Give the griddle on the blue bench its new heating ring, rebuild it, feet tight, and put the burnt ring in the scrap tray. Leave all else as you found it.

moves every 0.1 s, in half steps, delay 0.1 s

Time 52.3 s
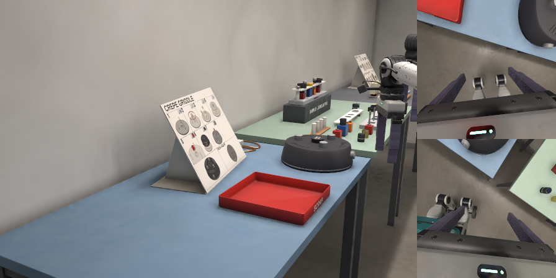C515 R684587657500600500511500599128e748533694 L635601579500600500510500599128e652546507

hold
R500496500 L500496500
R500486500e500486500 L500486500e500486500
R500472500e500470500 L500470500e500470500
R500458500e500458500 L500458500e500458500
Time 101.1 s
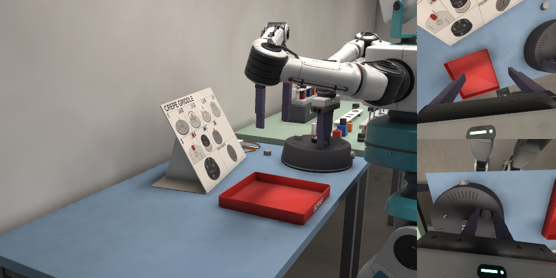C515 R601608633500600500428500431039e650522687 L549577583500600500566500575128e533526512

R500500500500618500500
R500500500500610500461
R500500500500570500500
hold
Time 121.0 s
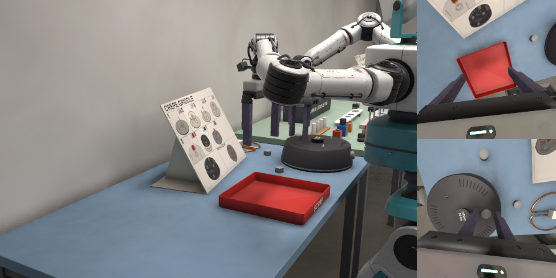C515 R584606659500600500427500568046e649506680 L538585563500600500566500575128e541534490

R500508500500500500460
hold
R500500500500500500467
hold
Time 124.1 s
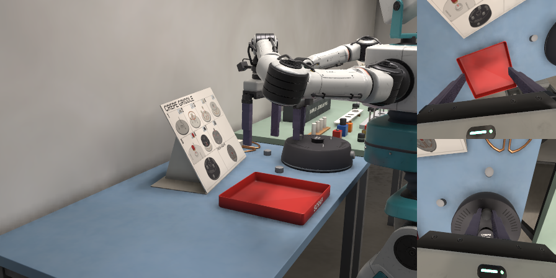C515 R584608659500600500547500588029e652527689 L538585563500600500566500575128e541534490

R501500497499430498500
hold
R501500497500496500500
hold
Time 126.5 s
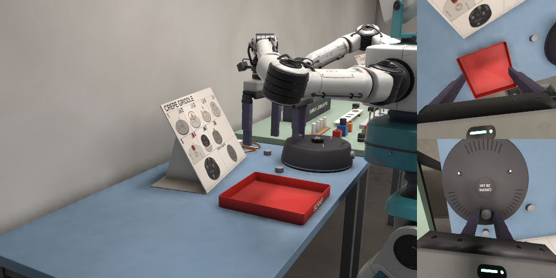C515 R584608659500600500430500428039e650516685 L538585563500600500566500575128e541534490

R500500500500620500500
R500500500500618500500
R500500500500618500500
R500500500500620500500e492472482
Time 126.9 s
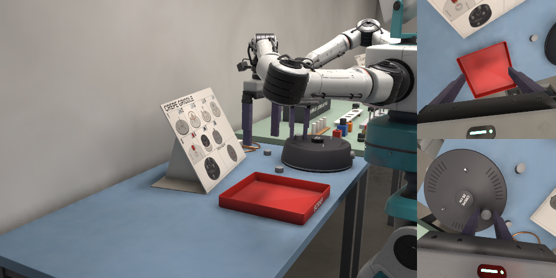C515 R584608659500600500400500510039e650511683 L538585563500600500566500576128e541534490

R500498500500612500461
R500498500500568500500
hold
hold
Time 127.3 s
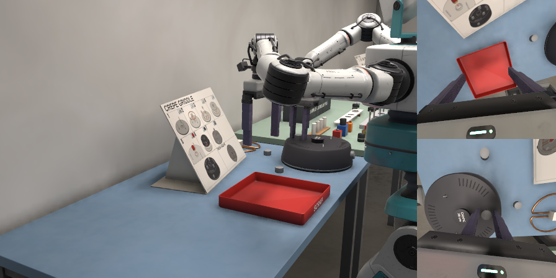C515 R584608659500600500426500567039e648506680 L538585563500600500566500575128e541534490

hold
R500500500
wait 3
R500500500500450500500
R500500500500400500500
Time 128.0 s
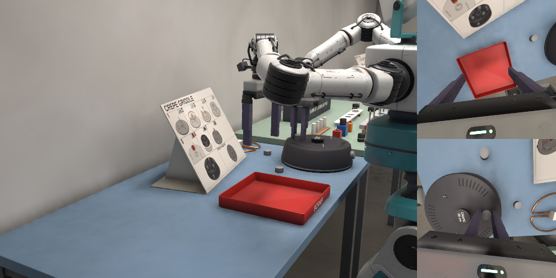C515 R584608659500600500426500567029e648506680 L538585563500600500566500575128e541534490

R500500500500382500500
R500500500500382500500
R500500500500382500500
R498500501500380500500
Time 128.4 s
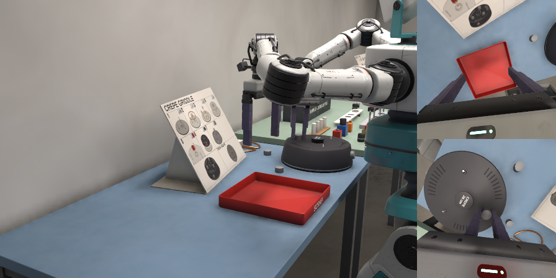C515 R584608659500600500400500492029e650512683 L538585563500600500566500575128e541534490

R498500501500380500500e503516508
R498500501500380500500
R498500501500380500500
R498500501500380500500
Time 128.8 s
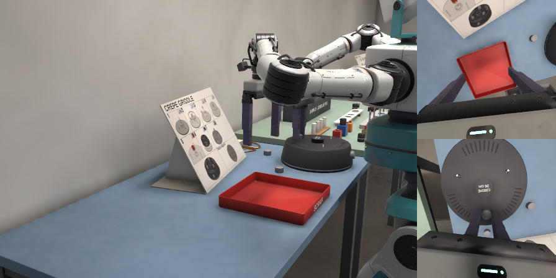C515 R585608659500600500444500417029e651516686 L538585563500600500566500575128e541534490

R497500499500382500500
R497500499500382500500e501510504
R497500499500380500500
R497500499500380500500
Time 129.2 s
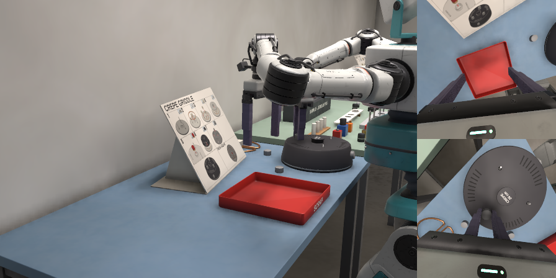C515 R585608659500600500529500404029e651520687 L538585563500600500566500575128e541534490

R497500499500380500500
R497500499500380500500e501512504
R497500499500380500500
R499500498500380500500
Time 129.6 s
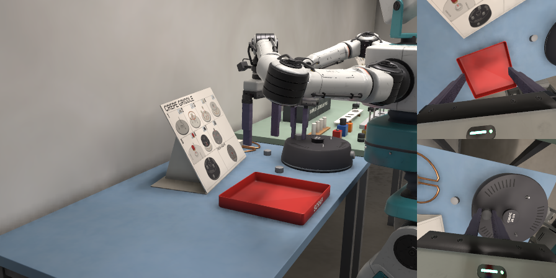C515 R584608659500600500593500464029e651523688 L538585563500600500566500575128e541534490

R499500498498380501500e501508502
R499500498500380500500
R499500498500380500500
R499500498500380500500
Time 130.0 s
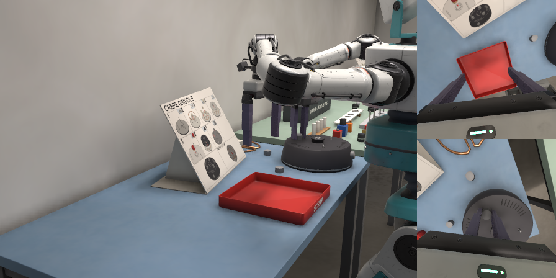C515 R584607659500600500586500550029e652525689 L538585563500600500566500575128e541534490

R499500498500380500500
R499500498500390500510e500502500
R499500498500430500509
hold
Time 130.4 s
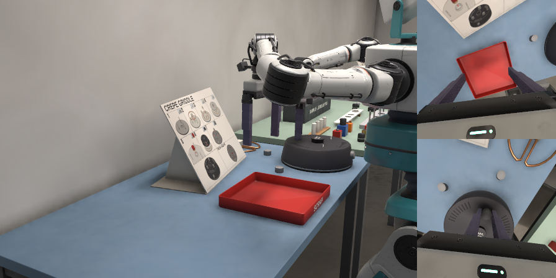C515 R584607659500600500517500599029e652527689 L538585563500600500566500575128e541534490

hold
hold
hold
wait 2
R500500500500550500500
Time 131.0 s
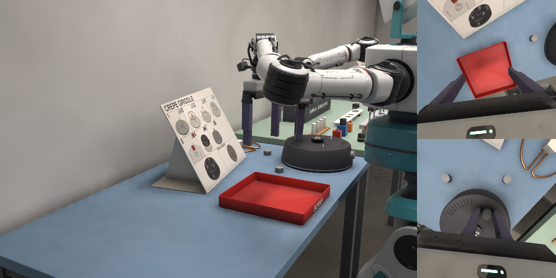C515 R584607659500600500506500600038e652527689 L538585563500600500566500575128e541534490

R500500500500600500500
R500500500500618500500
R500500500500618500500
R500500500500618500500e499484496
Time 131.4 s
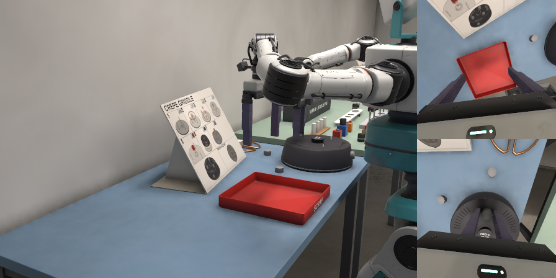C515 R584607659500600500560500580038e652527689 L538585563500600500566500575128e541534490

R500500500500620500500
R500500500500620500500
R503500501498620501500
R501500502498620501500e501486497
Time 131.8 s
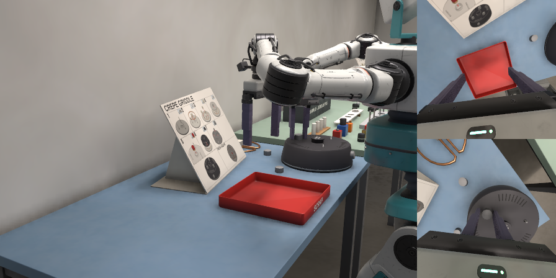C515 R584608659500600500600500503038e651524688 L538585563500600500566500575128e541534490

R500500500500620500500
R499500498500618500500
R500500500500618500500
R500498500500620500500
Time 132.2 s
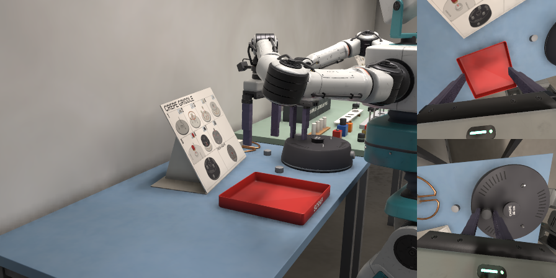C515 R584608659500600500564500424038e651521688 L538585563500600500566500575128e541534490

R500500500500620500500e497480492
R500500500500618500500
R498498501502618499500
R500500500500620500500
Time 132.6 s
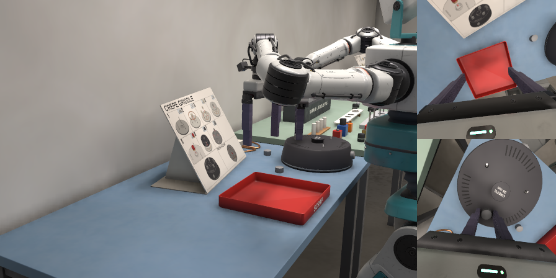C515 R584608659500600500480500402038e651518686 L538585563500600500566500576128e541534490

R500500500500620500500
R502500499500620500500e496476489
R500500500502610499462
R500500500500568500500
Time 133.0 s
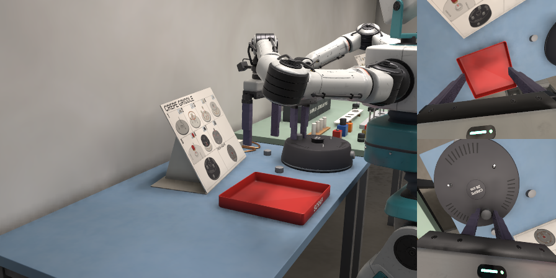C515 R584608659500600500411500455038e650514685 L538585563500600500566500575128e541534490

hold
hold
R500500500500492500500
R499500498500450500500
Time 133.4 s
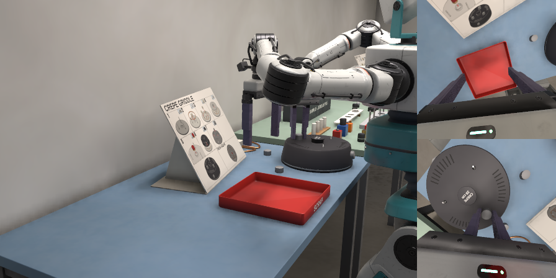C515 R584608659500600500401500483029e650512684 L538585563500600500566500575128e541534490

R499500498500404500500
R499500498500384500500
R499500498500380500500e503516508
R499500498500380500500
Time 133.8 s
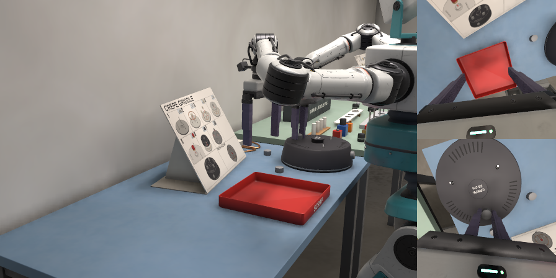C515 R584607659500600500427500431029e650516685 L538585563500600500566500575128e541534490

R499500498500380500500
R499500498500380500500
R499500498500382500500e504510505
R499500498500382500500
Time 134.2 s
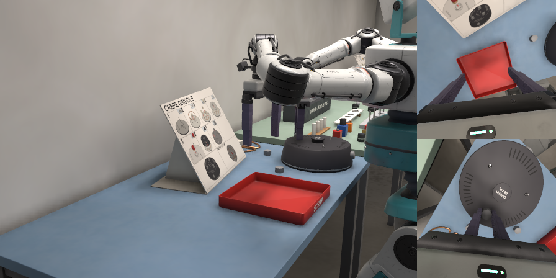C515 R584607659500600500509500400029e651520687 L538585563500600500566500575128e541534490

R499500498500380500500
R499500498500380500500
R499500498500380500500
R499500498500380500500e503506503
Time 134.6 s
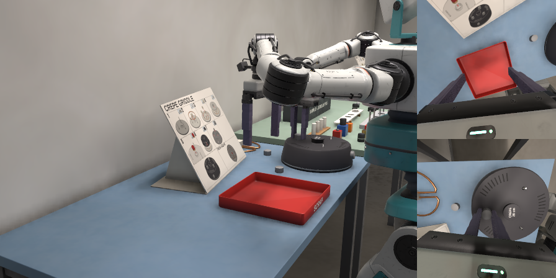C515 R584607659500600500583500444029e651522688 L538585563500600500566500575128e541534490

R499500498500380500500
R499500498498380501500
R499500498498380501500
R499500498500380500500
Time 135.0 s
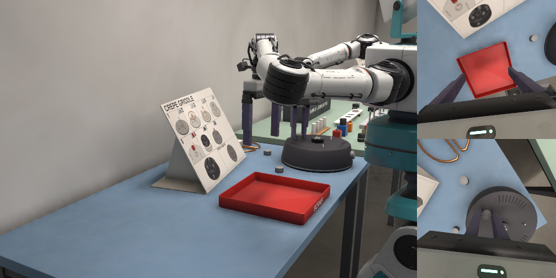C515 R584607659500600500595500531029e652525689 L538585563500600500566500575128e541534490

R499500498500380500500e501508502
R499500498500380500500
R499500498500390500510
R499500498500430500509
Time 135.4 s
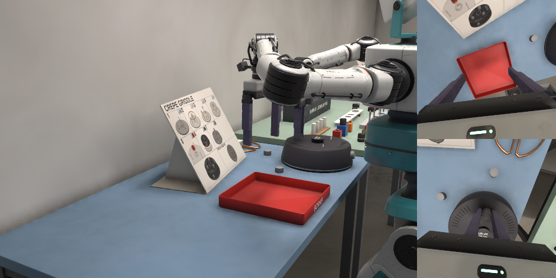C515 R584607659500600500535500594029e652527689 L538585563500600500566500575128e541534490

hold
hold
hold
hold
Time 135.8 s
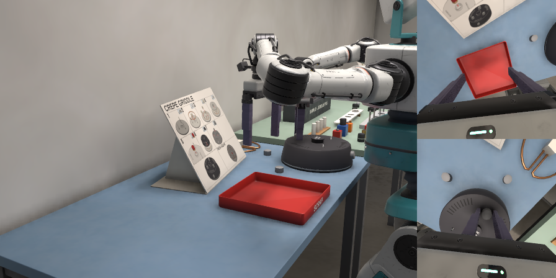C515 R584607659500600500505500600039e652528690 L538585563500600500566500575128e541534490

R501500502
hold
hold
R500500500500550500500e499492498
R500500500500600500500
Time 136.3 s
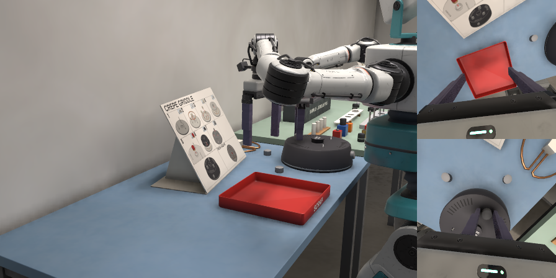C515 R584607659500600500510500600038e652528690 L538585563500600500566500575128e541534490

R498500501500618500500
R500500500498618501500e499490498
R500500500498618501500
R500500500500620500500
